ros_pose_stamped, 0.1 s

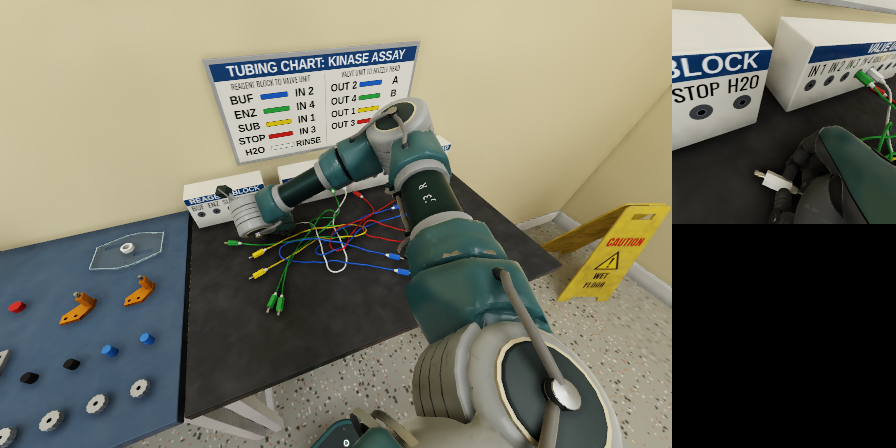R 597 -224 -5, 28 15 -95, 29 -95 -7, 0, tips 18 36 105, 19 57 106, 7 45 63, -10 42 57, -22 42 51. Base. Head -41 46. Camera 114 -56 533, 53 -45 -72, -65 -76 0
pose: {position: {x: 0.5972, y: -0.2237, z: -0.0046}, orientation: {x: -0.977, y: -0.141, z: -0.153, w: 0.057}}
gripper: {position: 0.0001}
thumb: {thumb_x: 0.0176, thumb_y: 0.0359, thumb_z: 0.1050}
index: {index_x: 0.0186, index_y: 0.0575, index_z: 0.1064}
middle: {middle_x: 0.0065, middle_y: 0.0446, middle_z: 0.0630}
ring: {ring_x: -0.0097, ring_y: 0.0416, ring_z: 0.0567}
little: {little_x: -0.0219, little_y: 0.0416, little_z: 0.0510}
base: {forward: 0.0000, left: 0.0000, turn_left: 0.000}
head: {pan: -0.707, tilt: 0.804}

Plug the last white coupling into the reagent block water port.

pose: {position: {x: 0.5959, y: -0.2238, z: -0.0073}, orientation: {x: -0.977, y: -0.139, z: -0.151, w: 0.058}}
gripper: {position: 0.0000}
thumb: {thumb_x: 0.0207, thumb_y: 0.0538, thumb_z: 0.0947}
index: {index_x: 0.0226, index_y: 0.0397, index_z: 0.0954}
middle: {middle_x: 0.0065, middle_y: 0.0446, middle_z: 0.0628}
ring: {ring_x: -0.0107, ring_y: 0.0425, ring_z: 0.0558}
little: {little_x: -0.0216, little_y: 0.0417, little_z: 0.0507}
base: {forward: 0.0000, left: -0.0001, turn_left: 0.000}
